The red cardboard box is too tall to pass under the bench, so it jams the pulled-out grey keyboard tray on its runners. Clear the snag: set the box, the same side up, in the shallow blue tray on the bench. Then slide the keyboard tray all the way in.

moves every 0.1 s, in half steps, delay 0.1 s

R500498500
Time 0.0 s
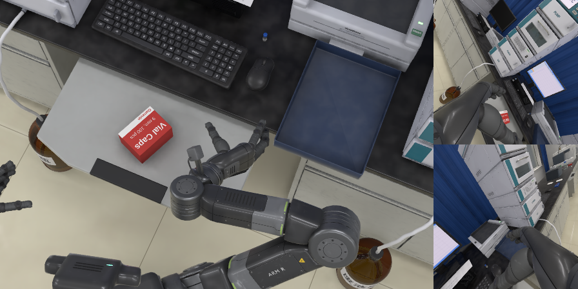C570 R508869397498544590600500502096t515488623i521606624m504606625r487607622l472604602e555847331 L385890369587511548550475417096t515512623i521394624m504394625r487393622l472396602e319937286

R500492498e498484488 L500490498
R499476496e491454469 L501474496e506480499
R501458494502500500500e487430459 L499456496502500500500e510466496
R501452496e486422464 L500454498e511462494
R500460500e484426474 L498462500e513464490
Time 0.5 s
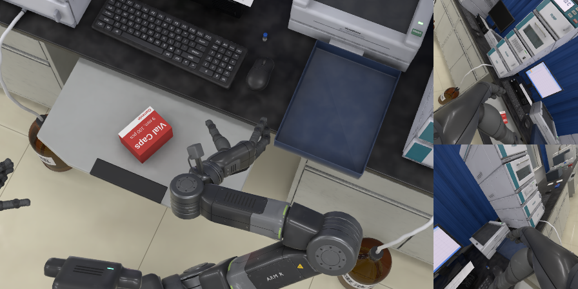C570 R508862397498543590600500502096t515488623i521606624m504606625r487607622l472604602e553835324 L385882368587510548549476416096t515512623i521394624m504394625r487393622l472396602e321931285

R497476505498500500500e483442484 L498478502498500500500e511478492
Re489470492 L497496505
R497500505
R498500502
hold
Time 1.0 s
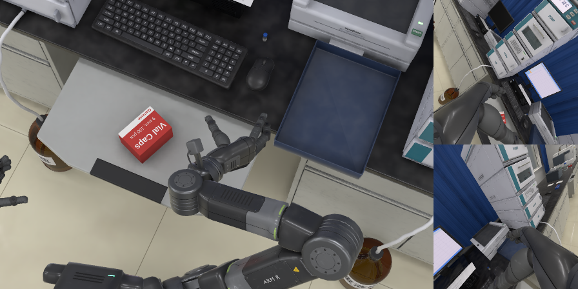C570 R507859397498544590600500502096t515488623i521606624m504606625r487607622l472604602e551827322 L385880369587511548549475417096t515512623i521394624m504394625r487393622l472396602e322928284

hold
Ri500501500
Rt500495498i500507497m500503498r500501499 L500498500
Rt498487494i500513493m500511494r500507496l500503498
Rt499481488i500523485m500519488r500514492l499509493
Rt502481485i500521484m500519486r500516490l498517486
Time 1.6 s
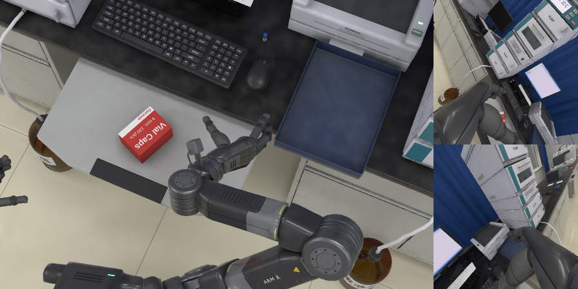C570 R508859397498544590600500502096t514476618i521618619m504617619r487614618l472607601e551827322 L385880369587511548549476417096t515512623i521394624m504394625r487393622l472396602e322928284

Rt500488489i500512490r500516488l498518483
Rt501495494i500504494m500507494l498513487
Rt500498498r500507494
Ri500500499l499503497
hold
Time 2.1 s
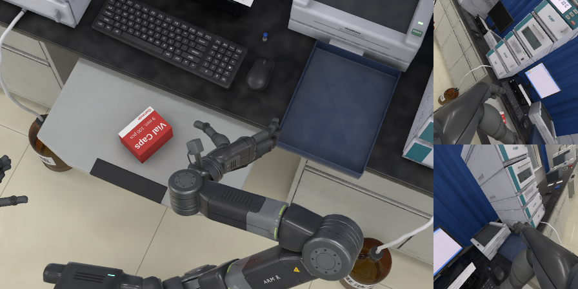C570 R508859397498544590600500502096t515464606i521629607m504630608r487630605l470624584e551827322 L385880369587511548549476417096t515512623i521394624m504394625r487393622l472396602e322928284

R498502502498500502500
R495510505497498507500
R491520507496496515500e507510503
R487528510496494523500e511514502
R482536511493494530500e513518506
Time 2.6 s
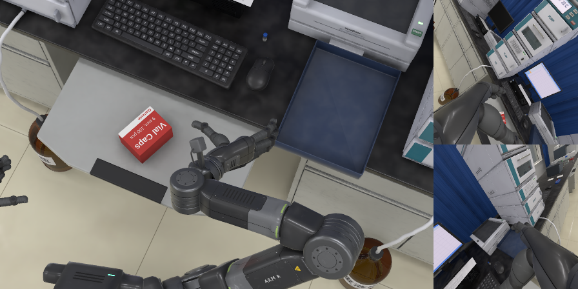C570 R506863399491546589599510505096t515463606i521630607m504631608r487631605l470624585e552829323 L385880369587511548549476417096t515512623i521394624m504394625r487393622l472396602e322928284

R476544512490492536500e516522512
R470552513489492544500e520528513
R461552510488494553500e523532515
R453558508483494559500e523538517
R442556505480494566500e525544516
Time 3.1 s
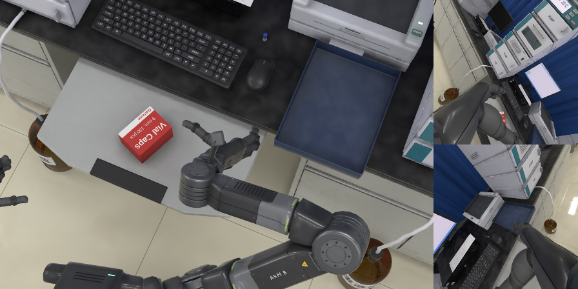C570 R496877401466546582586551507096t515463606i521630607m504631608r487631605l470624585e557837327 L385880369587511548549476417096t515512623i521394624m504394625r487393622l472396602e322928284

R434554502477496574500e525550520
R425548498476500581500e526554522
R420540493471504586500e524556523
R413528489466506590500e522562525
R411512490462508595500e522568527
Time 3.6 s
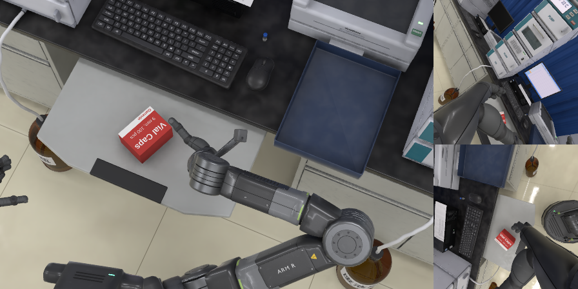C570 R475888400439528574526595486096t515463606i521630607m504631608r487631605l470624585e563850333 L385880369587511548549476417096t515512623i521394624m504394625r487393622l472396602e322928285

R414498491457510600500e520572525
R416482493452514603500e519578527
R425470498446516604500e511582531
R436460506440516605500e505586532
R448450516434518606500e503582530
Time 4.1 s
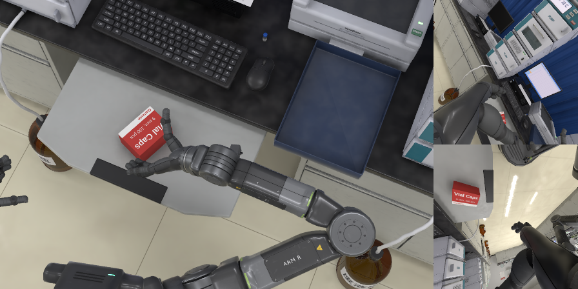C570 R454882399436502577440561449096t515463606i521630607m504631608r487631605l470624585e567869340 L385880369587511548549476417096t515512623i521394624m504394625r487393622l472396602e322928284

R464448526430518606500
R478450538426518605500
R492458550425518603500
R505472558425518601500e480588529
R517488566421518600500e478584526
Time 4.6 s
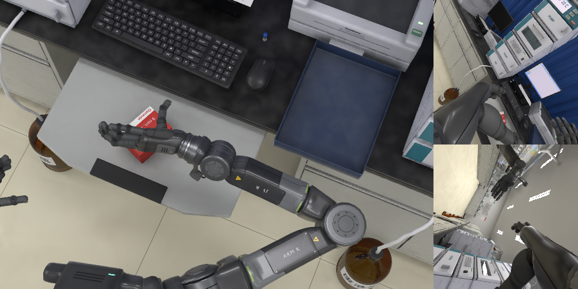C570 R451871411450505586423451458096t515463606i521630607m504631608r487631605l470624585e564891348 L385880369587511548549476417096t515512623i521394624m504394625r487393622l472396602e322928284

R523508567422518595500e472580525
R527530569423520591500e467578523
R527548567427520587500e463574522
R524566561428520582500e461570520
R518582552429522576500e458564519
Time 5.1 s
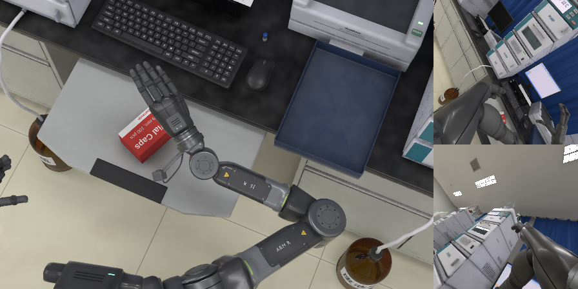C570 R458882428451526583489404524096t515463606i521630607m504631608r487631605l470624585e555911353 L385880369587511548549476417096t515512623i521394624m504394625r487393622l472396602e322928285

R513596541432524568500e456560517
R506602527437526561500e456556515
R500606514440526554500e456550513
R494604503443524548500e457546511
R491600493448524541500e457542511
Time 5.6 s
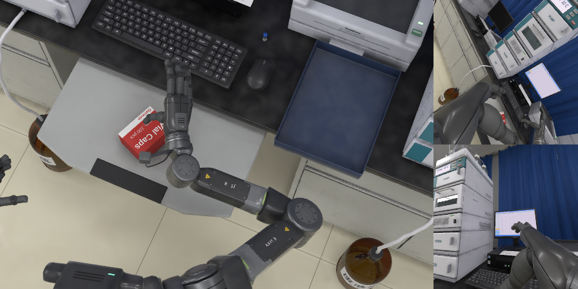C570 R459910435448545573545442568096t515463606i521630607m504631608r487631605l470624585e544925357 L385880369587511548549476417096t515512623i521394624m504394625r487393622l472396602e322928284

R490594485451524534500e459538509
R486586478456522527500e461532508
R486578474461520522500e464526506
R485568472466518518500e466524505
R488554474472516513500e472518504
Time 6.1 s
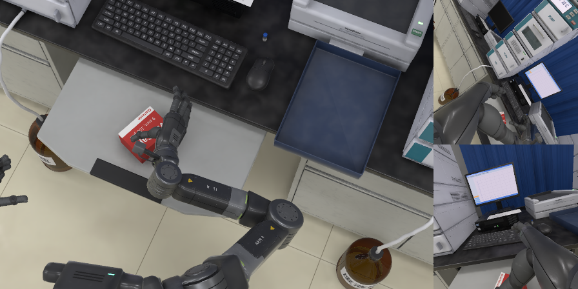C570 R455933429449558563569484571096t515463606i521630607m504631608r487631605l470624585e534933358 L385880369587511548549476417096t515512623i521394624m504394625r487393622l472396602e322928284

R490544473475514510500e477516506
R492532477481510507500e480512503
R493524483486506504500e486510502
R496514488490504504500e490504502
R499506494e494502501
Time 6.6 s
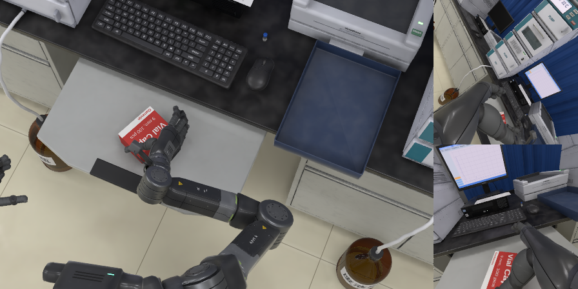C570 R453942424450565558575500566096t515463606i521630607m504631608r487631605l470624585e530936359 L385880369587511548549476417096t515512623i521394624m504394625r487393622l472396602e322928285

R500500498e498500500
Re498500500
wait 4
R500496498
hold
hold
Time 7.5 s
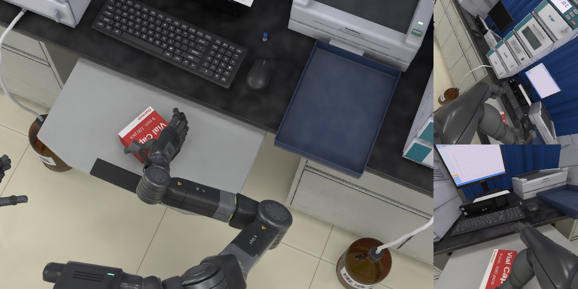C570 R453942423450565557575500566096t515463606i521630607m504631608r487631605l470624585e530936359 L385880369587511548549476417096t515512623i521394624m504394625r487393622l472396602e322928285

hold
R497514507
R492530515
R487548522
R486558525e485514494
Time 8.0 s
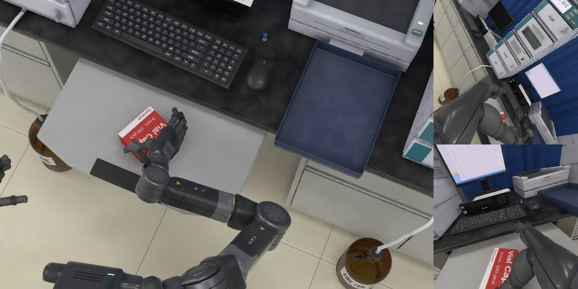C570 R452948426450565557575500566096t515463606i521630607m504631608r487631605l470624585e528938358 L385880369587511548549476417096t515512623i521394624m504394625r487393622l472396602e322928285

R485562523502502500500e485514494
R486556516e485514492
R488548512e487514492
R491540509
R493532507
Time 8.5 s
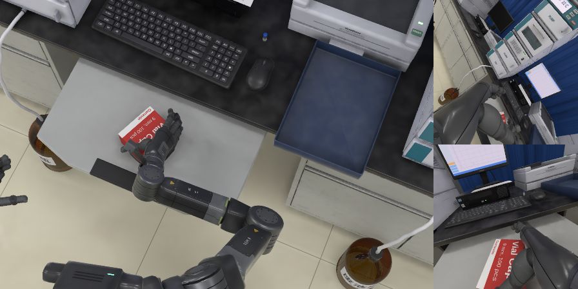C570 R448962431450565558576500565096t515463606i521630607m504631608r487631605l470624585e524942356 L385880369587511548549476417096t515512623i521394624m504394625r487393622l472396602e322928284

R495520505
R496510501
hold
hold
R502498500t499501500
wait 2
Ri500495505m500494505r500494505l502495506
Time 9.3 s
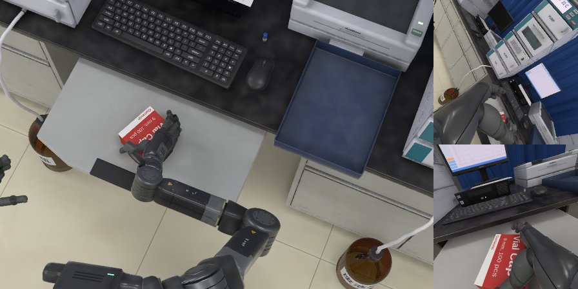C570 R447966432450565558576500565096t516463606i521630607m504631608r487631605l470624585e523943355 L385880369587511548549476417096t515512623i521394624m504394625r487393622l472396602e322928284

hold
Ri500494505m500494505r500494505l502495505
Ri500493505m500495504r500494504l501495505
Ri500493505m500495504r500495504l500496504
Ri500494504m500495504r500495504l500496503
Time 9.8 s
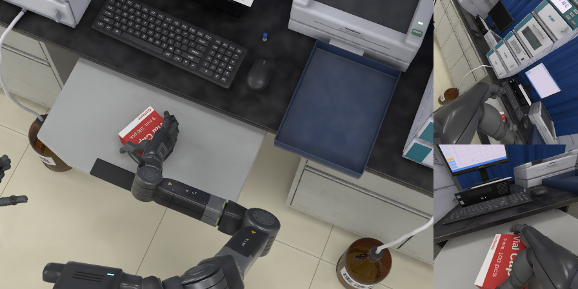C570 R447966432451565558576500565096t516463606i521620615m504622616r487622612l472616593e523943355 L385880369587511548549476417096t515512623i521394624m504394625r487393622l472396602e322928284

Ri500494504m500495504r500501500l500495504
Ri500495504m500494504l500495504
Ri500495503m500494503l500501500
Ri500494503m500494503
Ri500497501m500495503
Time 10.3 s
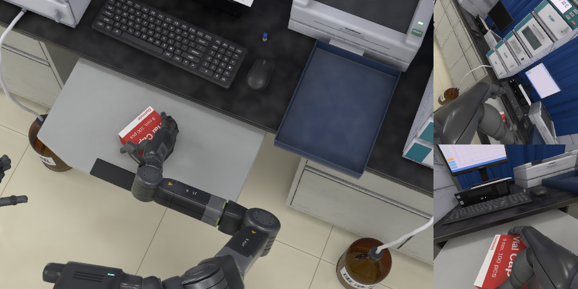C570 R448965432451565558576499565096t516463605i521613620m504613621r487623612l471614595e523943355 L385880369587511548549476417096t515512623i521394624m504394625r487393622l472396602e322928285

Ri500499501m500496503
Rt499501502i500498501m500501500r500498501
Rt499507505i500494502m500499499r500497501
Rt499512509i499489504m500496500r500496502l500499501
Rt500515510i499487504m500493501
Rt499514508
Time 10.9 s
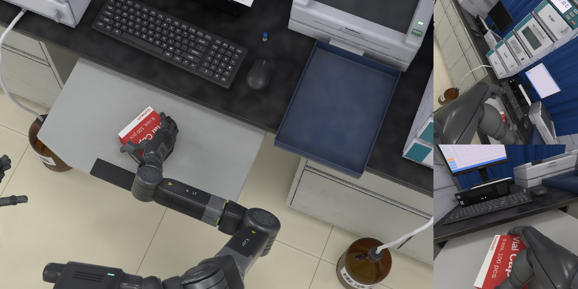C570 R448965432450564558576500565096t517469611i521610622m504610623r487620613l472614595e523943355 L385880369587511548549476417096t515512623i521394624m504394625r487393622l472396602e322928285

Rt498514507i499487504m500493502r500498501l500499501
Rt497514506i500485505m500491503
Ri500483506m500489503
Rt497511504
R500490500t497510504i499482505r500499501
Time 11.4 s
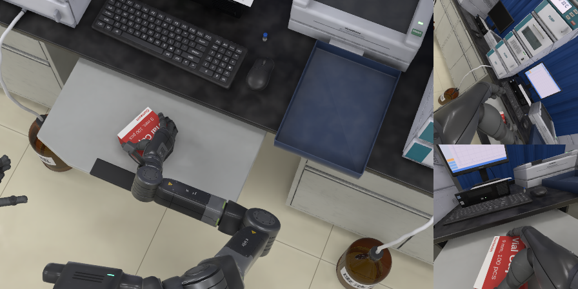C570 R448965432451564558576499565096t517477617i522609623m504607625r487617615l472612596e523943355 L385880369587511548549476417096t515512623i521394624m504394625r487393622l472396602e322928284

R500470500i498482505
R500442502498502502500e501484518
R502416500500504502500t500511504m501485501r500498501e494480527
R508398499500510500500t501515504i499497500m502481501r500496502e487480532
R518392499500518500500t500515504i499499499r500495502e477480536
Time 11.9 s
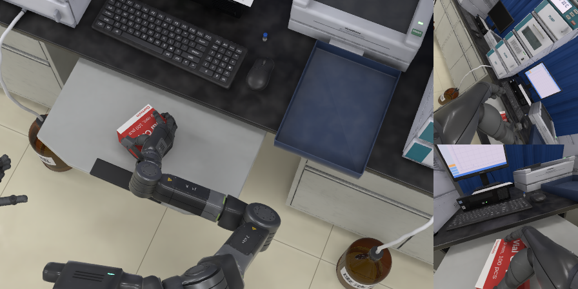C570 R448952432452564559578500563096t517479619i522593628m502608625r487617615l472612596e522939361 L385880369587511548549476417096t515512623i521394624m504394625r487393622l472396602e322928285

R535396501500522500500m503480501r500495502e481476533
R555404503500524500500t495512503m503481501r500495502e495472529
R576420506500526500500e513472520
R590440506500526500500t494511502i498497500m503480501r501495502e530474507
R601458508500526500500e544476495
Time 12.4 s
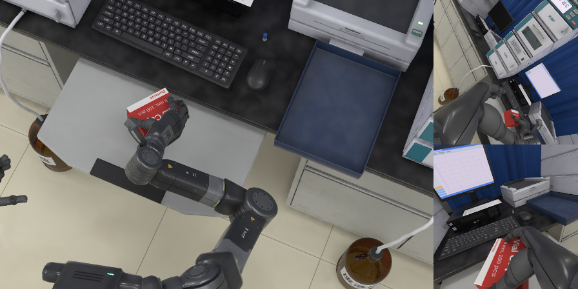C570 R462928433465564568589500546096t519482620i522594627m502609625r487616616l472612596e523933367 L385880369587511548549476417096t515512623i521394624m504394625r487393622l472396602e322928285

R605476510500524500500t493510502m504479501e554478485
R609488509500524500500e559480476
R608494507500526500500e558480472
R608496507502526500500e554478471
R609498509502526498500t495511502r500494503e552478471
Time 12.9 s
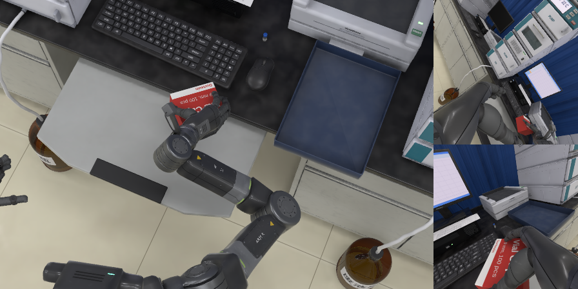C570 R491924436481564574597500524096t517481620i521593626m503608625r487616616l472612596e538927360 L385880369587511548549476417096t515512623i521394624m504394625r487393622l472396602e322928284

R607498509500526498500e548476472
R607496509500526500500e546474472
R607496509500526500500m504478501r501492503e542474473
R609496509500526500500e538474474
R607496509500526500500e535474476
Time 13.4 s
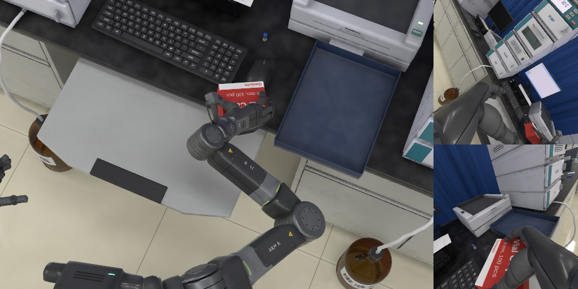C570 R520924440499564576600500501096t517481620i521593626m503608625r487615616l472612596e550920353 L385880369587511548549476417096t515512623i521394624m504394625r487393622l472396602e322928284

R607498509500526500500
R607498509500526498500
R605496508500524498500
R606496507500524500500e518478489
R607496509500526500500e514478496
